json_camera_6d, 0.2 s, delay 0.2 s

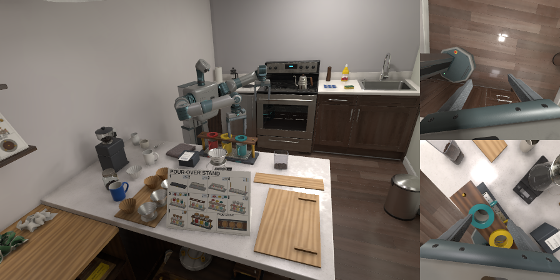R 188 -39 1662, 10 89 44, -94 22 -25, 103. L 469 -370 2155, 9 89 44, 99 -5 -11, 104. Base. Camera 923, -10 -89 -45
{"right": {"position": [0.188, -0.039, 1.662], "rotation": [0.322, 0.393, -0.861, -0.942, 0.225, -0.250], "gripper": 0.103}, "left": {"position": [0.469, -0.370, 2.155], "rotation": [0.079, -0.450, 0.890, 0.993, -0.047, -0.112], "gripper": 0.104}, "base": [0.000, 0.000, 0.000]}

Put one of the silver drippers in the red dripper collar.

{"right": {"position": [0.074, -0.009, 1.625], "rotation": [0.323, 0.396, -0.860, -0.942, 0.227, -0.249], "gripper": 0.103}, "left": {"position": [0.468, -0.371, 2.154], "rotation": [0.079, -0.451, 0.889, 0.992, -0.048, -0.112], "gripper": 0.104}, "base": [0.000, 0.000, 0.000]}
